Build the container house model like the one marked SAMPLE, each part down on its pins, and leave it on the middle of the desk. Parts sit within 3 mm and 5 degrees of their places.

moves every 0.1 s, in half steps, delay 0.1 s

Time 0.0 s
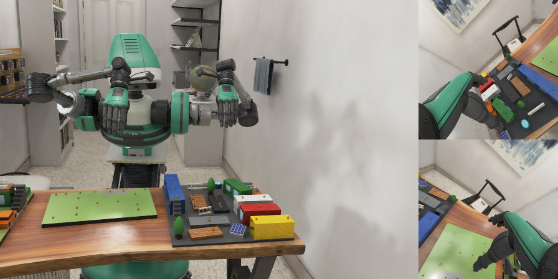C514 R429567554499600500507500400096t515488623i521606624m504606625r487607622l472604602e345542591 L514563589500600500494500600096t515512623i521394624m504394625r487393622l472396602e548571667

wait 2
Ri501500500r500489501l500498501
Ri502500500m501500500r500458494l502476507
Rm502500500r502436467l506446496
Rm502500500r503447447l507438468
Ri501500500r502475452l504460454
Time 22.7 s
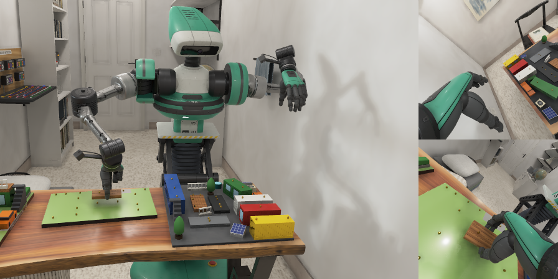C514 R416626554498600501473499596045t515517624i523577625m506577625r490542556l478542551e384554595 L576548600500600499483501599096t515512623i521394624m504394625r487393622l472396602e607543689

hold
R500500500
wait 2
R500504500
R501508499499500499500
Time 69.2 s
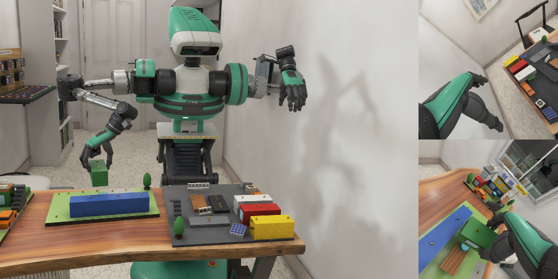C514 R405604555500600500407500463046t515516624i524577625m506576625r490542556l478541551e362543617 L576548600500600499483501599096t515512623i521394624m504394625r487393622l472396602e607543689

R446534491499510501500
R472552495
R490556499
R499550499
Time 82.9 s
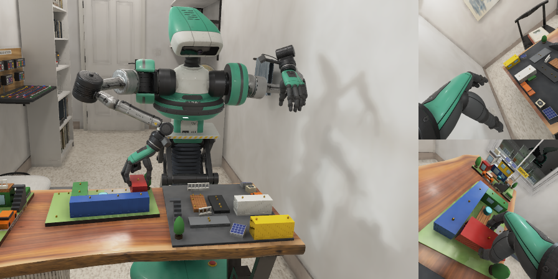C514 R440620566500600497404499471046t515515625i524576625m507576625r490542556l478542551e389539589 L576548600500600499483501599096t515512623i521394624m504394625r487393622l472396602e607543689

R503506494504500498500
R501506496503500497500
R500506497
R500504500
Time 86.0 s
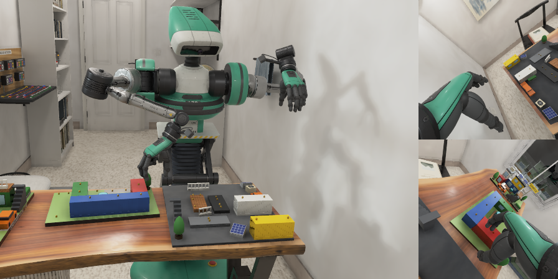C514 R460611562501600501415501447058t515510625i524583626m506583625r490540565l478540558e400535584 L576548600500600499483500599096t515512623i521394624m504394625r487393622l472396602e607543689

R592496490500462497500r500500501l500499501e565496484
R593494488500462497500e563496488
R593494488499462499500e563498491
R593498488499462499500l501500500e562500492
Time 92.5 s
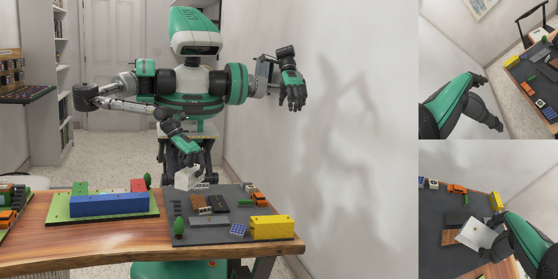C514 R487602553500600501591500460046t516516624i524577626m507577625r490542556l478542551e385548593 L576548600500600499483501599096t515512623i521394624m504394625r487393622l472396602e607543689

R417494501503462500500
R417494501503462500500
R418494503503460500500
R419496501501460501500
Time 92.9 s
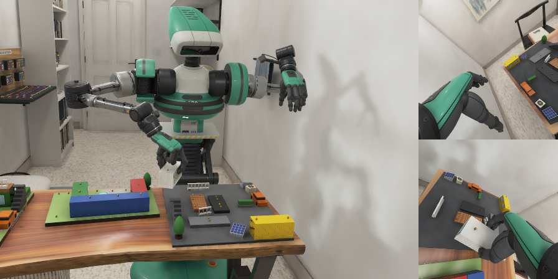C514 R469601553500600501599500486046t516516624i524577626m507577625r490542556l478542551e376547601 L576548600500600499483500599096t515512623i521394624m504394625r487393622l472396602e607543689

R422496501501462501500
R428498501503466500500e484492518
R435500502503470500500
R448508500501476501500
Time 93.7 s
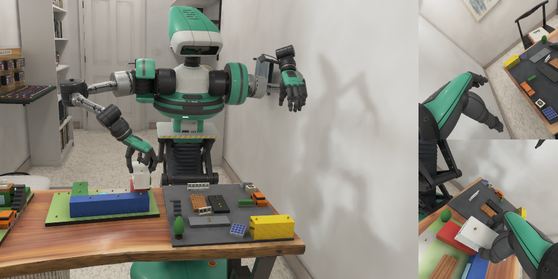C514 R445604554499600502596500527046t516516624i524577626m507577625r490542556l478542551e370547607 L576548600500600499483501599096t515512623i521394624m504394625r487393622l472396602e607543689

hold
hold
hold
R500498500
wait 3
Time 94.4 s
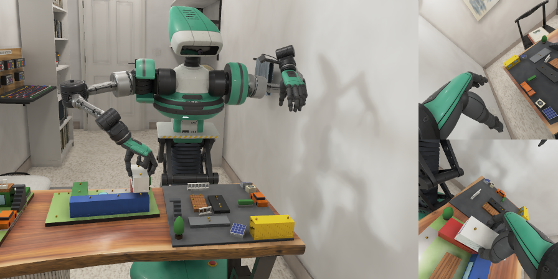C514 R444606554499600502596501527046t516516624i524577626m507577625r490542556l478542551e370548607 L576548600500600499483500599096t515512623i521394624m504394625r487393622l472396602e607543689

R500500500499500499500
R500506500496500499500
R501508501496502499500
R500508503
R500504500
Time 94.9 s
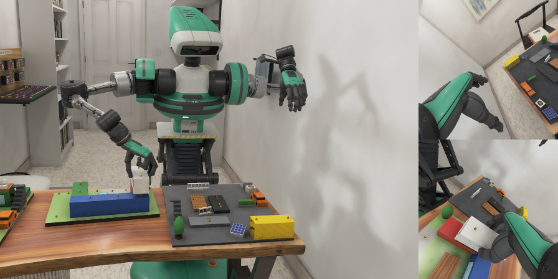C514 R445608554500600500596501527046t516516624i524577626m507577625r490542556l478542551e370548608 L576548600500600499483500599096t515512623i521394624m504394625r487393622l472396602e607543689

R500504500
R500504500
R500506500
R500508500
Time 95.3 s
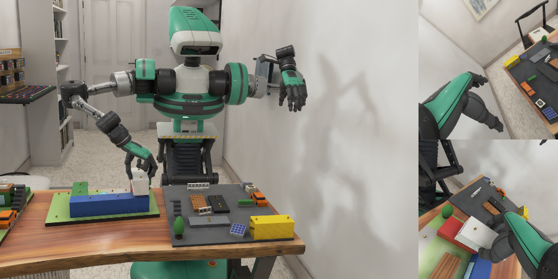C514 R445609554500600500596501526046t516516624i524577626m507577625r490542556l478542551e370549608 L576548600500600499483500599096t515512623i521394624m504394625r487393622l472396602e607543689

R499508501
R499506501
hold
R500500500
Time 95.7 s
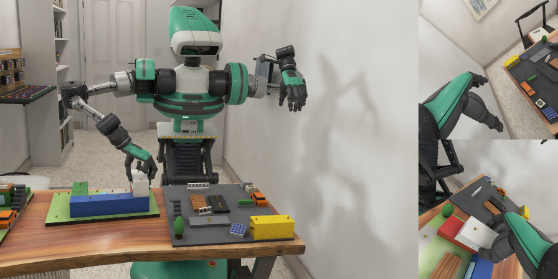C514 R444611554500600500596500527046t516516624i524577626m507577625r490542556l478542551e370549608 L576548600500600499483501599096t515512623i521394624m504394625r487393622l472396602e607543689

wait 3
Rt501513498i499493499m499493499
Rt500503500i500498500m500498500
Rt500499500i500501500m500501500
Rt500499500i500502500m500502500
R500498500t500498500i500502500m500502500
R500496500t500498500i500502500m500502500
R500484500t500496500i500504500m500504500r500499502l500499501
R501472501t500498500r500497503l501497503
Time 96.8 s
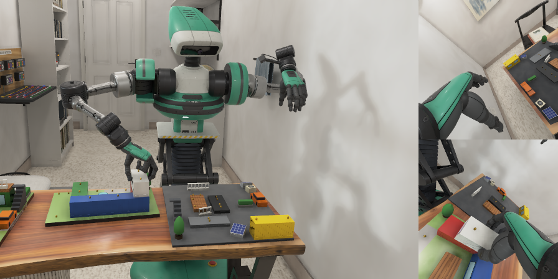C514 R444610554500600500596501527052t515513624i524579626m507580626r490542556l478542551e370549608 L576548600500600499483500599096t515512623i521394624m504394625r487393622l472396602e607543689

R507456501r500498506l500499504
R517450502t500499500i500502500l500499503
R534456504499502499500l500499506
R555472508r500500502e516494480
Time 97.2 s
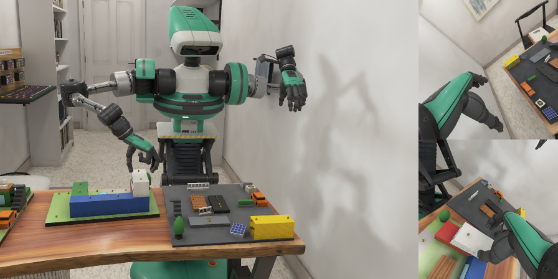C514 R447601554500600499596500526057t515510624i524583626m507583626r490540562l478540555e370547607 L576548600500600499483501599096t515512623i521394624m504394625r487393622l472396602e607543689

R578492510500504500500r500500502e527498468
R592510512500506500500r500500502e537506461
R594532514500506500500r500500502l501500501e542518460
R590546512501506499500r500500502e545524463
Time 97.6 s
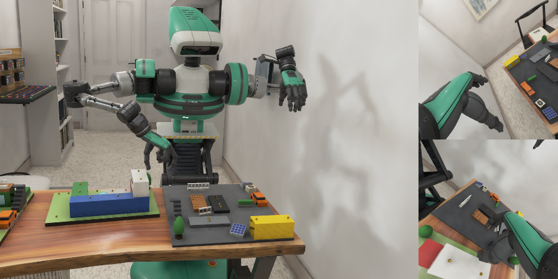C514 R463601556500600499597500523058t515510624i524584626m507583626r490540564l478539559e375547601 L576548600500600499483500599096t515512623i521394624m504394625r487393622l472396602e607543689

R587558513e550526464
R584560513499506499500
R580558511
R575556510499504499500
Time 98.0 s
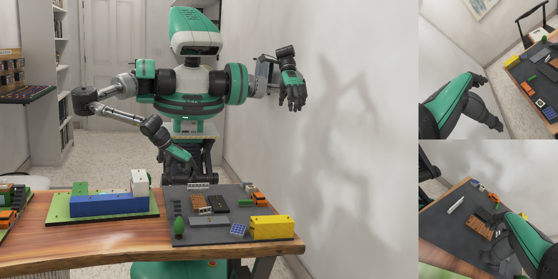C514 R482612559500600500598500520058t515510624i524584626m507583626r490540565l479539560e385552594 L576548600500600499483501599096t515512623i521394624m504394625r487393622l472396602e607543689

R563552509500504500500
R550548508500504500500
R534544504
R521540504
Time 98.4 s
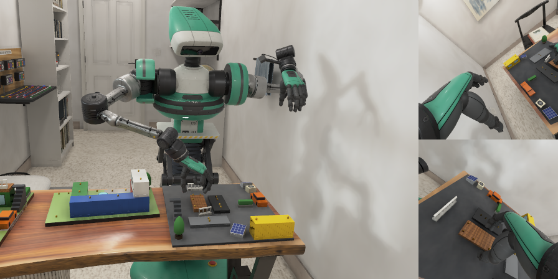C514 R494623561500600500598500517058t515510624i524584626m507583626r490540565l479539560e395558589 L576548600500600499483501599096t515512623i521394624m504394625r487393622l472396602e607543689

R510532501
R503522500
R500510500
hold
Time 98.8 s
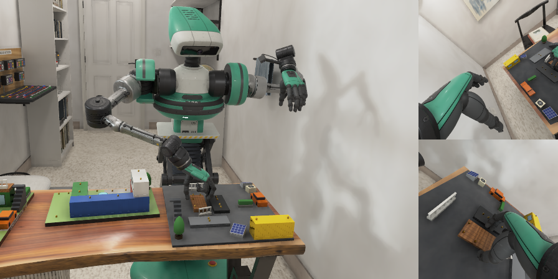C514 R496629561500600500598500517058t515510624i524584626m507583626r490540565l479539560e399562589 L576548600500600499483501599096t515512623i521394624m504394625r487393622l472396602e607543689

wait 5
R500502500
R500506500500502500500
R501510501e501498499
R500512500
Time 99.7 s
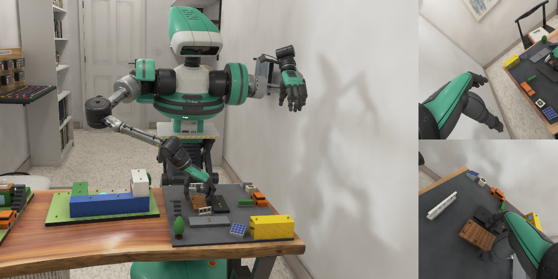C514 R496630561500600500599500517058t515510624i524584626m507583626r490540565l479539560e399562589 L576548600500600499483501599096t515512623i521394624m504394625r487393622l472396602e607543689

R500510500
R500512500
R500510500
R500506500
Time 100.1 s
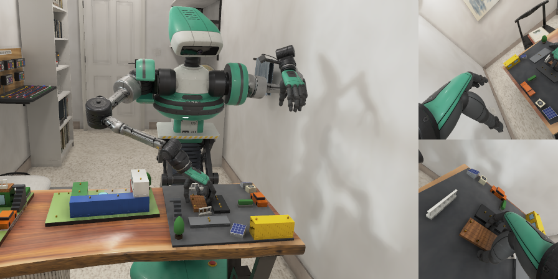C514 R496632561500600500599500516058t515510624i524584626m507583626r490540565l479539560e399563589 L576548600500600499483501599096t515512623i521394624m504394625r487393622l472396602e607543689

R499502501
R494502500
R490500499m499501500
R489500498
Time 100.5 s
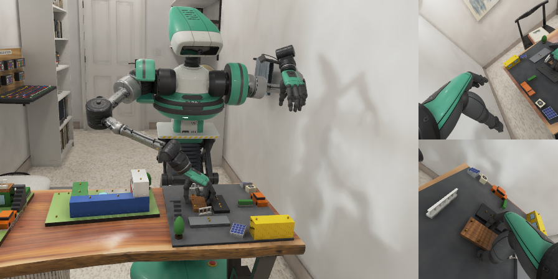C514 R496633561501600500599500516058t515510624i524584626m507583626r490540565l479539560e399563589 L576548600500600499483501599096t515512623i521394624m504394625r487393622l472396602e607543689

R491498497
R497500500
R503500500m501500500
R504502501
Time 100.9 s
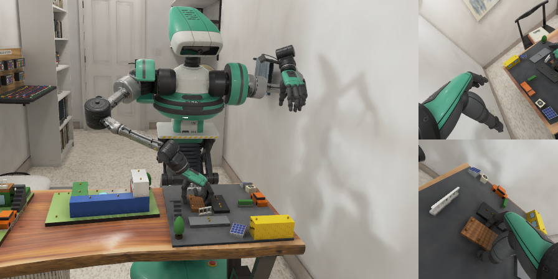C514 R494633561500600500599500516059t515510624i524584626m506584626r490540565l479539560e398563589 L576548600500600499483501599096t515512623i521394624m504394625r487393622l472396602e607543689

hold
hold
hold
Rt500505500i500495500m500495500
hold
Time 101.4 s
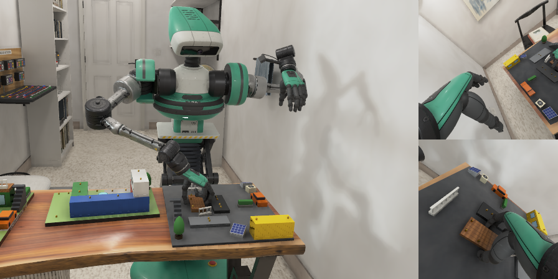C514 R495634561500600500599500516059t515510624i524584626m507584626r490540565l479539560e399563589 L576548600500600499483501599096t515512623i521394624m504394625r487393622l472396602e607543689

Rm500495500
Rt500504500i500495500m500494500
R500500500t499504500i500495500m500494500
Rt499499500i500494500m500499500
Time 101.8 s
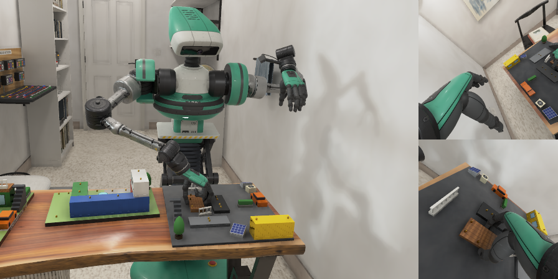C514 R495634561500600500599500516049t515514625i524578626m507578626r490540565l479539560e399563589 L576548600500600499483501599096t515512623i521394624m504394625r487393622l472396602e607543689

Rt500505499i499498499m499498499l500500499
Rt501511498i499497499m499496498r500501498l500500498
Rt502517498i499495499m500494498r500500497l501500497
hold
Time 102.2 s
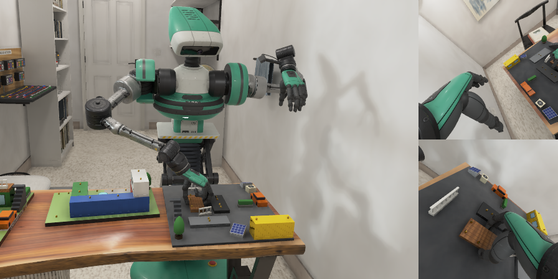C514 R495634561500600500599500516047t515515624i524577625m506577625r490540565l479539559e399563589 L576548600500600499483501599096t515512623i521394624m504394625r487393622l472396602e607543689

R500490500t501515498i499492499m500492498r500500497l501501497
R499476501r500500497
R493460499500506500500l500500498
R483446498500514500500r500500497l500500498
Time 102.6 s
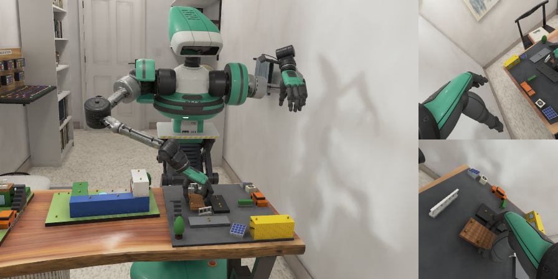C514 R495631561500600500599500516046t516516624i523577625m506577625r490540561l479540555e398562589 L576548600500600499483500599096t515512623i521394624m504394625r487393622l472396602e607543689

R473442497500524500500
R462444497500534500500i500492499r500501497l500501498e448460517
R455450496500538500500
R453450495500540500500
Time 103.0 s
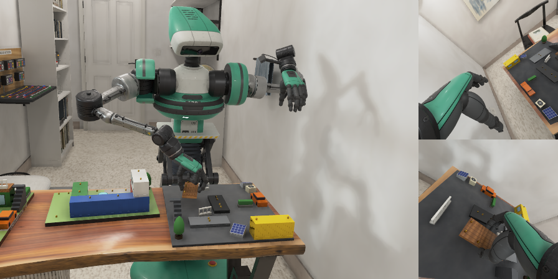C514 R488619560501600500600499497046t516516624i524577625m506577625r491541558l479540553e390556591 L576548600500600499483500599096t515512623i521394624m504394625r487393622l472396602e607543689

R452452496500540500500t500514498r499501499l500501499
R452450496500540500500
R453450495500540500500
R453450495500540500500r500501499l500501499
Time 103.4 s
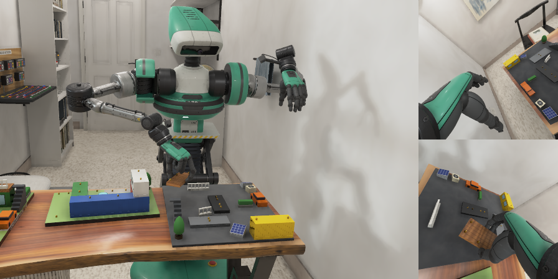C514 R478609559501600499595499468046t515516624i524577625m506577625r490541557l478541552e379550598 L576548600500600499483500599096t515512623i521394624m504394625r487393622l472396602e607543689

R452454496501540501500
R452456496501540501500
R455464496500540500500
R453476495500540500500
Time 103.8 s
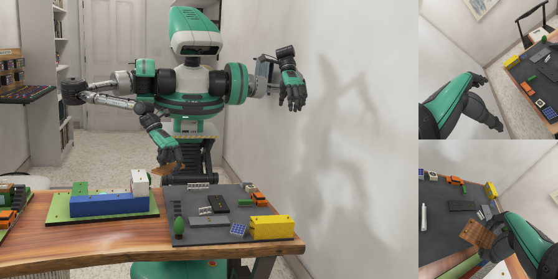C514 R468600558501600499582499442046t515516624i524577625m506577625r490542556l478542551e371546605 L576548600500600499483500599096t515512623i521394624m504394625r487393622l472396602e607543689

R452486496500540500500
R452490496500540500500
R453494497499540501500
R455496496500540503500
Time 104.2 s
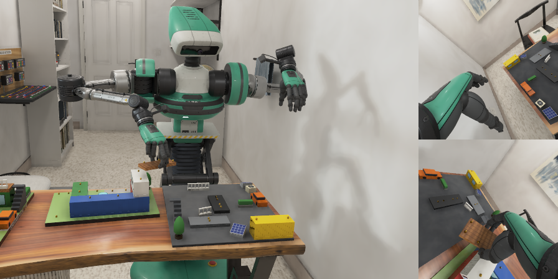C514 R458597557501600499562498421046t515516624i524577625m506577625r490542556l478542551e365544612 L576548600500600499483500599096t515512623i521394624m504394625r487393622l472396602e607543689

R455498496501540501500
R452500496500540500500
R452500496500540500500
R452500496500540500500
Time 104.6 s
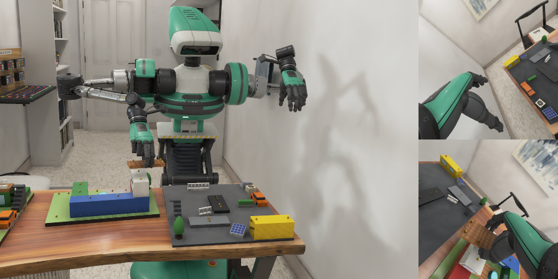C514 R448597556501600499537498407046t515516624i524577625m506577625r490542556l478542551e362543617 L576548600500600499483500599096t515512623i521394624m504394625r487393622l472396602e607543689

R452500496500540500500
R455500496500540500500
R453500495500540500500
R453502495500540500500
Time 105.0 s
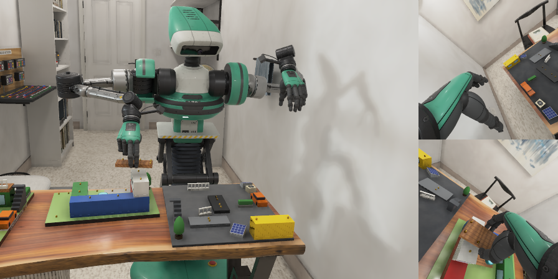C514 R439597555501600499508498400046t515516624i524577625m506577625r490542556l478542551e360542621 L576548600500600499483501599096t515512623i521394624m504394625r487393622l472396602e607543689

R452502496500540503500
R453502497500540503500
R453504497500540500500
R452506496500540500500
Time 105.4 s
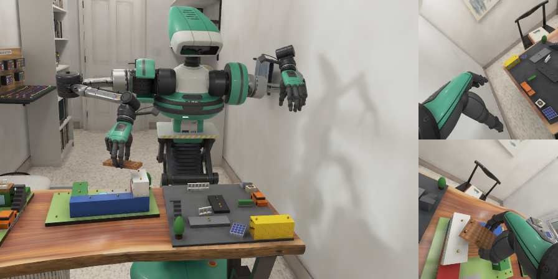C514 R429597554500600498479499402046t515516624i524577625m506577625r490542556l478542551e359542623 L576548600500600499483501599096t515512623i521394624m504394625r487393622l472396602e607543689

R452508496500540500500
R453510495500540500500
R453512495500540500500
R453514497501540501500
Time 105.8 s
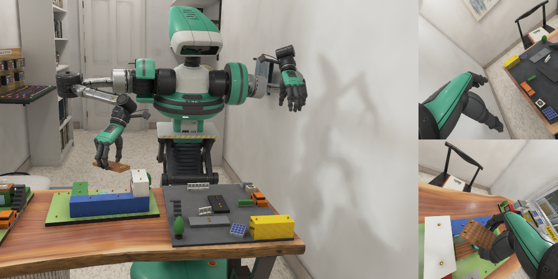C514 R419599553501600498451499413046t515516624i524577625m506577625r490542556l478542551e359542624 L576548600500600499483501599096t515512623i521394624m504394625r487393622l472396602e607543689

R453516497501540501500
R453516495500540500500
R453516495499540501500
R453516497499540501500
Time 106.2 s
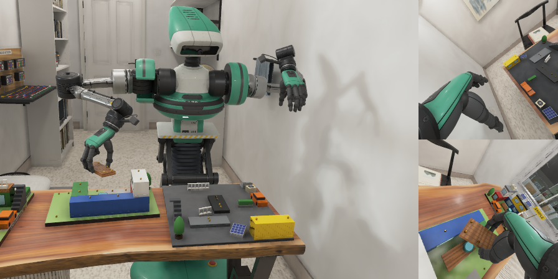C514 R409603552501600498428499430046t515516624i524577625m506577625r490542556l478542551e359542624 L576548600500600499483501599096t515512623i521394624m504394625r487393622l472396602e607543689

R453516497500538500500
R455516496500538500500e501494493
R457516496500536500500e504494490
R463512496500532500500e504502493
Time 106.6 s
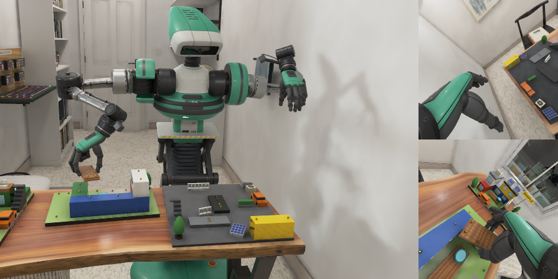C514 R399606552500600498412499453046t515516624i524577625m506577625r490542556l478542551e360543623 L576548600500600499483501599096t515512623i521394624m504394625r487393622l472396602e607543689

R470520500501526501500
R476530499500520500500
R484532499500512500500
R493526499
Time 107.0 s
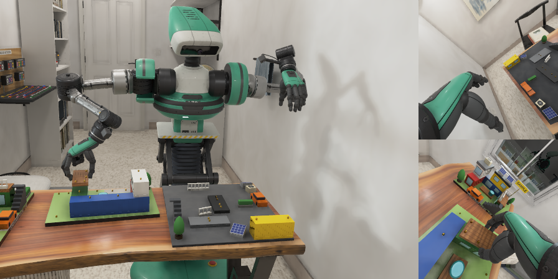C514 R393612551500600498405500469046t515516624i524577625m506577625r490542556l478542551e360543621 L576548600500600499483501599096t515512623i521394624m504394625r487393622l472396602e607543689

R500518500
hold
R500500500
hold
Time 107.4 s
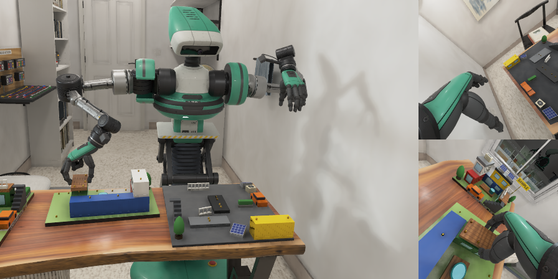C514 R393615551500600499405500470046t515516624i524577625m506577625r490542556l478542551e361544621 L576548600500600499483501599096t515512623i521394624m504394625r487393622l472396602e607543689

hold
R500498500500502500500
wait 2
R500500500
R500504500
R500510500499500499500
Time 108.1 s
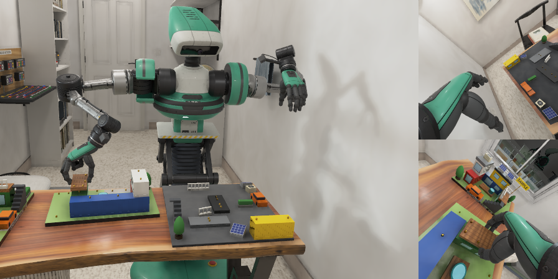C514 R392615551500600499404500471046t515516624i524577625m506577625r490542556l478542551e361545620 L576548600500600499483501599096t515512623i521394624m504394625r487393622l472396602e607543689

R500512500
R499510501
R500508500
R500508500
